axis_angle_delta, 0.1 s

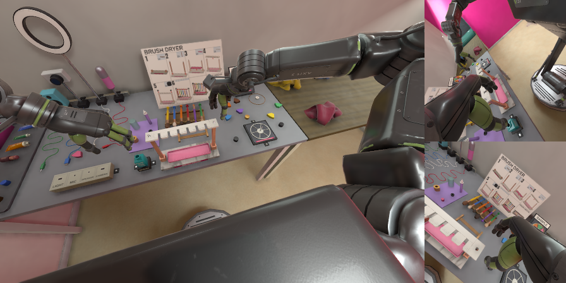R 468 -147 236, -10 10 -99, 98 17 -9, 54, tips 14 12 124, 24 81 126, 7 82 126, -10 40 66, -21 39 59. L 366 197 282, 1 0 -100, 4 100 0, 70, tips 15 -4 124, 24 -89 125, 7 -90 125, -10 -40 66, -22 -39 59. Base. Head -16 56. Camera 91 -19 625, 53 -15 -83, -27 -96 0

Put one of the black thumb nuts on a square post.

right position: 0.5 -3.5 -3.8; rotation: 0.47 -0.50 0.73 2.1; thumb: 0.0 0.0 0.0; index: 0.0 0.0 0.0; middle: 0.0 0.1 0.0; ring: 0.0 0.0 0.0; little: 0.0 0.0 0.0
left position: 0.0 0.0 0.0; gripper: 7.0; thumb: 0.0 0.0 0.0; index: 0.0 -0.1 0.0; middle: 0.0 -0.1 0.0; ring: 0.0 0.0 0.0; little: 0.0 0.0 0.0
base: 0.0 0.0 0.0
